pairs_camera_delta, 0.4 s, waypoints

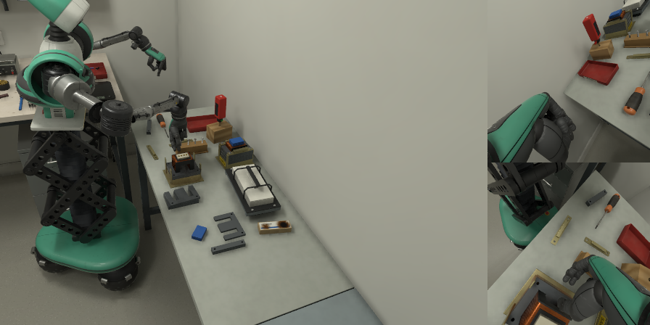R -280 -62 1570, 14 98 13, -38 -7 92, 30, tips 15 25 125, 23 68 126, 6 71 126, -10 40 63, -21 39 58. L -443 -461 1927, -8 80 60, -100 -8 -2, 0, tips 21 -44 81, 18 -47 124, 6 -44 75, -10 -40 66, -22 -39 59. Base. Camera 1005, 8 -80 -59

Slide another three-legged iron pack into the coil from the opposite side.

R: position x=+22 y=-5 z=-73 rotation rx=+7.1 ry=+17.5 rz=+15.6 grip=+13 thumb thumb_x=+0 thumb_y=-6 thumb_z=+0 index index_x=+0 index_y=+8 index_z=+0 middle middle_x=+0 middle_y=+5 middle_z=+0 ring ring_x=+0 ring_y=+0 ring_z=+3 little little_x=+0 little_y=+0 little_z=+2 | L: position x=+0 y=+0 z=+0 thumb thumb_x=+0 thumb_y=+0 thumb_z=+0 index index_x=+0 index_y=-1 index_z=+0 middle middle_x=+0 middle_y=+0 middle_z=+0 ring ring_x=+0 ring_y=+0 ring_z=+0 little little_x=+0 little_y=+0 little_z=+0 | base forward=+0 left=+0 turn_left=+0.0
